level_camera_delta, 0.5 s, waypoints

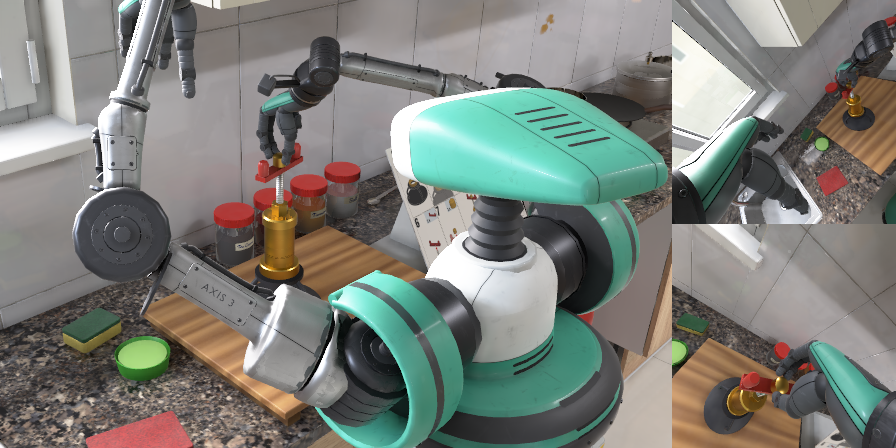R -80 600 1388, 0 100 0, -63 0 78, 23, tips 14 27 124, 24 65 125, 7 66 125, -10 40 60, -22 39 54. L -193 339 1028, 1 100 1, 48 0 -88, 96, tips 15 12 123, 21 -106 124, 4 -106 125, -13 -107 122, -28 -104 102. Base. Camera 972, 2 47 88, 100 -4 0

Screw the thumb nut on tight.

R501500500499372500502t500498500i500501500m500501500r500500501l500500501 L500500500 B500500500
